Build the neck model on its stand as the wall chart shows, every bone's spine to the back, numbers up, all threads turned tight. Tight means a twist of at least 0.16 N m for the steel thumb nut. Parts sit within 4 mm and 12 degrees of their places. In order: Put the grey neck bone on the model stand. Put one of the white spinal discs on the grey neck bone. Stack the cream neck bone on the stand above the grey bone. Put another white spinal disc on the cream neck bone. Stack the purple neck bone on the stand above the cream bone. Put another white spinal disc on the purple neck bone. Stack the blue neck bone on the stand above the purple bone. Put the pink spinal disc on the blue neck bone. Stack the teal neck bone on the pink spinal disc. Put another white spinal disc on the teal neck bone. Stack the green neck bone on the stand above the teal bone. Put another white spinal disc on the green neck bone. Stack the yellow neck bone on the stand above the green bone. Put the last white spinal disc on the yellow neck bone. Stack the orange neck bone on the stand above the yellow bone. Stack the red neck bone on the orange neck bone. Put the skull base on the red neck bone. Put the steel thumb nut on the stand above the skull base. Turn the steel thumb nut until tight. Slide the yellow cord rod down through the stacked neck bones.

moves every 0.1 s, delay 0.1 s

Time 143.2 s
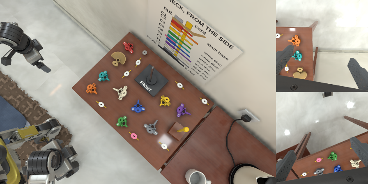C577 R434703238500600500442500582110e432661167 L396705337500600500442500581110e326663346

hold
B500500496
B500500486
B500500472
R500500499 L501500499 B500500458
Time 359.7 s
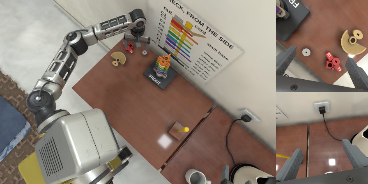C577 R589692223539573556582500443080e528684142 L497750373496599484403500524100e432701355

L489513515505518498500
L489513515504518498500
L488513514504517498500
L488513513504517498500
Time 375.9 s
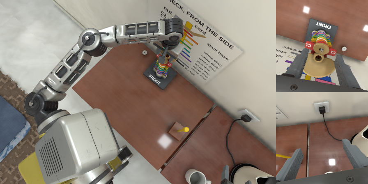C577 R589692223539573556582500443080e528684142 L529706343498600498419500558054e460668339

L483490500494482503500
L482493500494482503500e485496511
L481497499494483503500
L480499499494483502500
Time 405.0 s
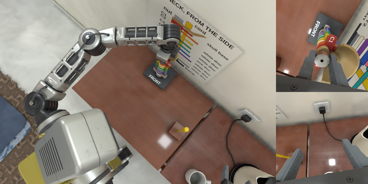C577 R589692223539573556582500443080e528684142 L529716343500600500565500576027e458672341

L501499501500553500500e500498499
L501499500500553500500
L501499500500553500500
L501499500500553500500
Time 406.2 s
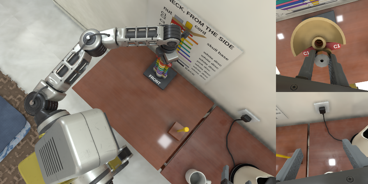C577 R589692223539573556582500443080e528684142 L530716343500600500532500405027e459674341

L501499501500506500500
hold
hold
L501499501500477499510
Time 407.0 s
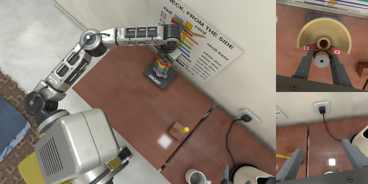C577 R589692223539573556582500443080e528684142 L530716343500600500575500434035e459674341

L500500500500448500500
L500501500500448500500e498499500
L500500500500447500500
L500499500500447500500
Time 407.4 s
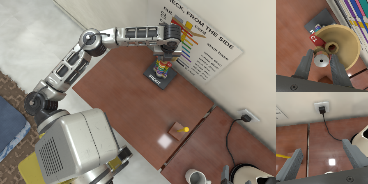C577 R589693223539573556582500443080e528684142 L530716343500600500600500508035e459673341

L500500500500448500500e499499500
L500500500500448500500
L500500500500447500500
L500500500500447500500e500497499
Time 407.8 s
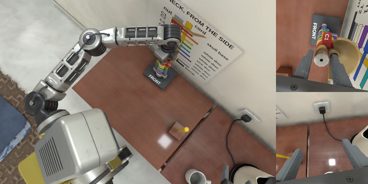C577 R589692223539573556582500443080e528684142 L530716343500600500564500577035e458672341

L500500500500448500500
L500499500500448499500
L500500500500448500500e498499500
L500501500499447500500
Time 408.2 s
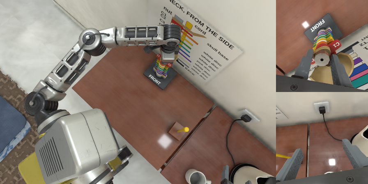C577 R589692223539573556582500443080e528684142 L530716343500600500491500600035e458672341

L500500500500447500500
L500500500500448500500e499495499
L500500500500448500500
L500500500500447500500
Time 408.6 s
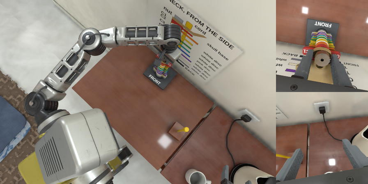C577 R589693223539573556582500443080e528684142 L530716343500600500422500563035e458671341

L500500500500448500500
L500500500500448499500
L500500500500447499500e498497501
L500500500500447500500
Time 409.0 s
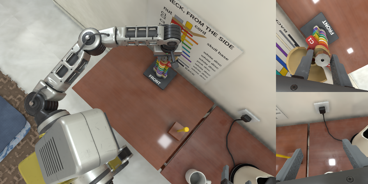C577 R589692223539573556582500443080e528684142 L530716343500600500401500489035e458671341

L500499500500449500500
L500500500500455500500
L500500500500463500500e499496499
L500500500500475500500
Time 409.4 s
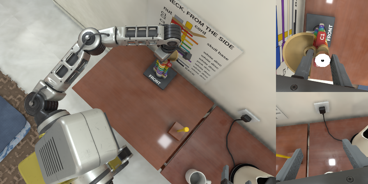C577 R589692223539573556582500443080e528684142 L530716343500600500437500422035e458669341

L500500500500489500485
L500500500500516500500
L500500500500540500500
L501500501500551500500
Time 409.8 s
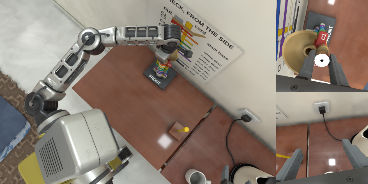C577 R589692223539573556582500443080e528684142 L530716343500600500430500428027e458669341

L501500501500553500492e499501500
L501500501500553500500
L501500501500553500500
L501500501500553500500
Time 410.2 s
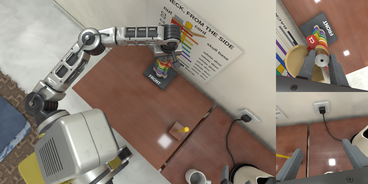C577 R589692223539573556582500443080e528684142 L529716343500600500400500509027e458671341

L501500501500553500500e500500500
L501500501500553500500
L501500501500553500500
L501500501500552500500
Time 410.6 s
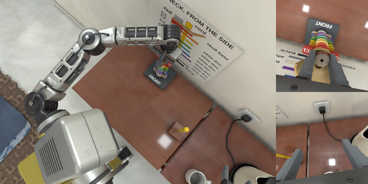C577 R589692223539573556582500443080e528684142 L529716343500600500437500577027e458671341

L501500501500552500500e499500500
L501500501500553500500
L501500501500553500500
L501500501500553500500
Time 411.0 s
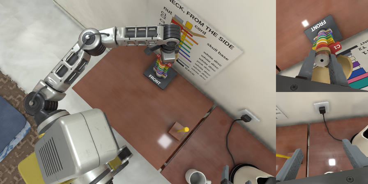C577 R589692223539573556582500443080e527684142 L529716343500600500500500600027e458672341

L501500501500553500500e500498499
L501500501500553500500
L501500501500553500500
L501500501500553500500
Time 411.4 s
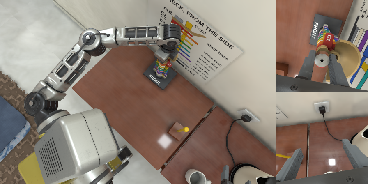C577 R589692223539573556582500443080e528684142 L529716343500600500578500562027e459672341

L501500500500553500500
L501500500500553500500e498500500
L501500500500553500500
L501500501500553500500
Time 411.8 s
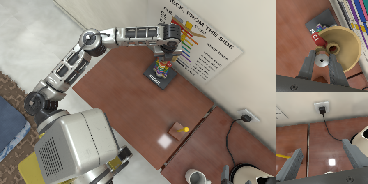C577 R589692223539573556582500443080e528684142 L529716343500600500600500498027e459673341

L501500501500552500500
L501500501500552500500e498499500
L501500500500551500500
L501500501500545500500
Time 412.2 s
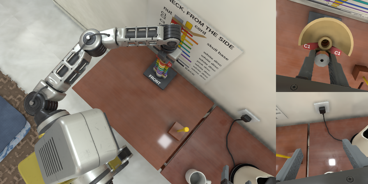C577 R589692223539573556582500443080e527684142 L530716343500600500569500427027e459673341

L501499501500538500500
L501499501500526500500
L501499501500514499500
hold
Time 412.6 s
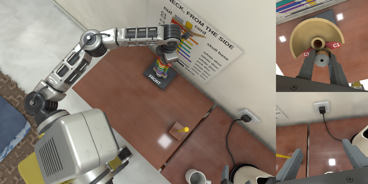C577 R589692223539573556582500443080e527684142 L530716343500600500525500403027e459674341

L501499501500501500500
hold
hold
L501499501500478499510e499495500
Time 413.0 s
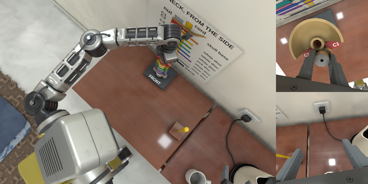C577 R589692223539573556582500443080e527684142 L530716343499600500524500403027e459674341

L501499501501456499508
L501499501501447500500
L500500499500447500500
L499501499500447500500
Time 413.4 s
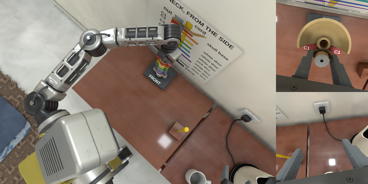C577 R589692223539573556582500443080e528684142 L530716343500600500576500435035e459673341

L499500500500447500500e498499501
L500500500500447500500
L500500500500448499500e499497501
L500501500500448500500
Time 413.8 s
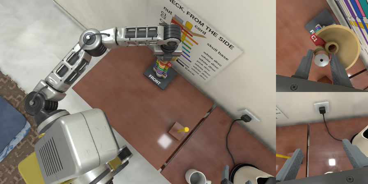C577 R589692223539573556582500443080e528684142 L530716343500600500598500518035e458673341

L500500501500447500500
L500500500500447500500e500497499
L500500500500448500500
L500499500500448499500
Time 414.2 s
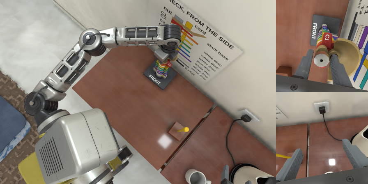C577 R589692223539573556582500443080e528684142 L530716343500600500564500577035e458672341

L500500500500447499500
L500500500499447500500e499498500
L500500500499448500500
L500500500500448500500
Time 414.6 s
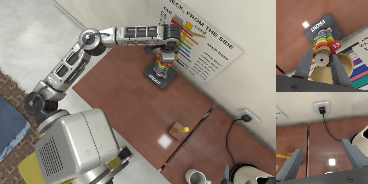C577 R589692223539573556582500443080e528684142 L530716343500600500480500598035e458672341

L500500500500448500500e501497499
L500500500500447500500
L500500500500447500500
L500500500500448500500
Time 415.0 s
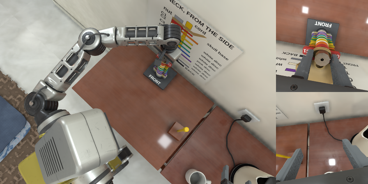C577 R589692223539573556582500443080e528684142 L530716343500600500416500554035e458671341

L500500500500448500500e500496499
L500500500500448500500
L500499500500447499500
L500500500500447499500
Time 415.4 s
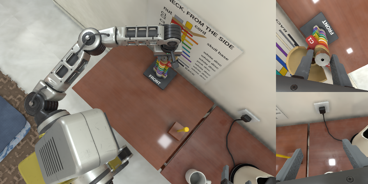C577 R589692223539573556582500443080e528684142 L530716343500600500401500488035e458670341

L500500500500449500500e499496499
L500500500500455500500
L500500500500463500500
L500501500500475500500
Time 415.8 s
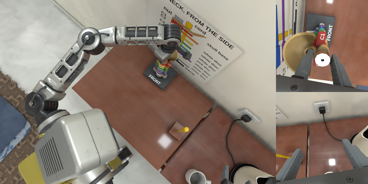C577 R589692223539573556582500443080e528684142 L530716343500600500438500422035e458669341

L500500500500489500480
L500500499500515500500
L500500500500539500500
L501500501500549500500e500500500
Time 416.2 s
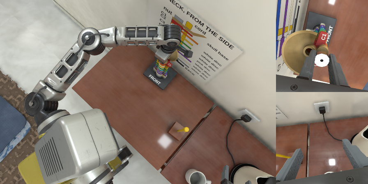C577 R589692223539573556582500443080e528684142 L530716343500600500431500427025e458669341

L500500501500551500500
L500500501500551500500
L501500501500551500500
L501500501500551500500e499501500
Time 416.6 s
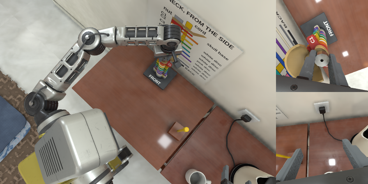C577 R589692223539573556582500443080e527684142 L529716343500600500400500495025e458670341

L501500501500551500500
L501500501500551500500
L501500501500551500500
L501500501500551500500e501499499
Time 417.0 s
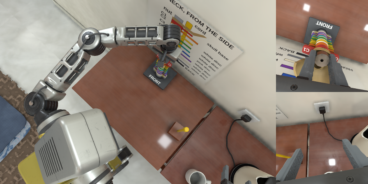C577 R589692223539573556582500443080e528684142 L529716343500600500425500566025e458671341

L501500501500550500500
L501500501500550500500
L501500501500551500500
L501500501500551500500e502498499
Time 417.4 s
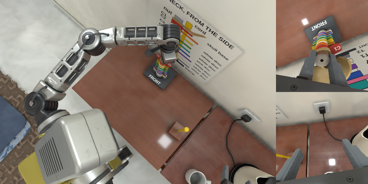C577 R589692223539573556582500443080e528684142 L529716343500600500492500600025e458672341

L501500501500551500500
L501500501501551500500
L501500500501551500500
L501500500500550500500
